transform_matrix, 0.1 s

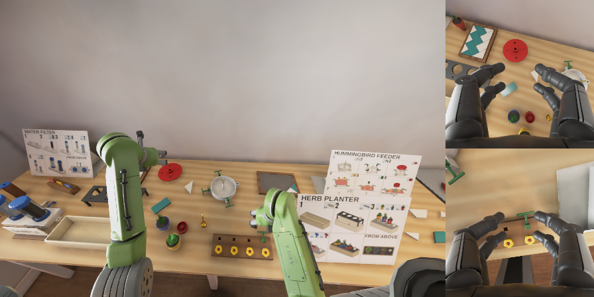R 380 -188 123, 20 -4 -98, -26 -96 -2, 46, tips 18 -31 147, 18 30 147, -18 31 146, -18 -31 146. L 568 258 330, 64 8 -77, 14 -99 1, 46, tips 18 31 147, 18 -31 147, -18 -33 147, -18 33 147. Base. Camera 116 -4 766, 76 -4 -65, -5 -100 0
right matrix: 0.944 -0.263 0.199 0.380 -0.261 -0.965 -0.037 -0.188 0.202 -0.017 -0.979 0.123; gripper: 0.046; thumb: 0.018 -0.031 0.147; index: 0.018 0.030 0.147; middle: -0.018 0.031 0.146; ring: -0.018 -0.031 0.146
left matrix: 0.758 0.136 0.638 0.568 0.108 -0.991 0.083 0.258 0.643 0.006 -0.765 0.330; gripper: 0.046; thumb: 0.018 0.031 0.147; index: 0.018 -0.031 0.147; middle: -0.018 -0.033 0.147; ring: -0.018 0.033 0.147
base: 0.000 0.000 0.000

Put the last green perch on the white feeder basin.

right matrix: 0.970 -0.121 0.213 0.364 -0.117 -0.993 -0.029 -0.202 0.215 0.003 -0.977 0.098; middle: -0.018 0.030 0.146
left middle: -0.018 -0.032 0.147; ring: -0.018 0.033 0.146
